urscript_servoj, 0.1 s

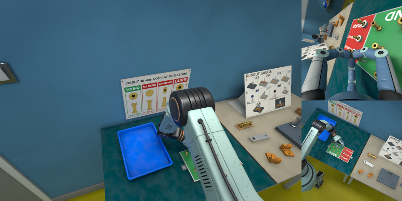R joints 4 54 94 -62 76 -23, 400 -244 56, -38 -84 -39, 15 36 -92, 5, tips 0 -10 131, 9 6 131, -9 5 131. Torso joints 271. Base. Camera 55 184 732, 74 -24 -63, -31 -95 0
servoj([0.0622, 0.9451, 1.6418, -1.0821, 1.3334, -0.4101])
rq_move(246)
set_thumb([0.000, -0.010, 0.131])
set_index([0.009, 0.006, 0.131])
set_middle([-0.009, 0.005, 0.131])
set_torso([0.271])
set_base([0.000, 0.000, 0.0000])

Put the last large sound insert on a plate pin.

servoj([0.0617, 0.9478, 1.6354, -1.0813, 1.3345, -0.4125])
rq_move(255)
set_thumb([0.000, -0.005, 0.128])
set_index([0.003, 0.002, 0.127])
set_middle([-0.002, 0.001, 0.127])
